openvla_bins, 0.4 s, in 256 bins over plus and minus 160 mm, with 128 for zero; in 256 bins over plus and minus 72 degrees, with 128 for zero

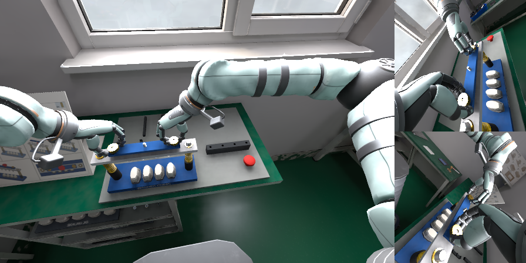R -66 24 435, -3 65 76, -99 8 -10, 18, tips 13 24 104, 20 54 105, 5 55 106. L -227 43 414, -2 66 75, -60 59 -54, 32, tips 13 -17 104, 20 -61 105, 5 -62 105. Base. Head -9 41. Camera 549, 2 -65 -76

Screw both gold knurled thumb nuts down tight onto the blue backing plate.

128 128 128 128 128 128 12 128 124 130 128 130 129 128 130 128 128 128 128 128 120 118 101 128 128 128 128 127 128 128 128 128 128 128 128 128 128
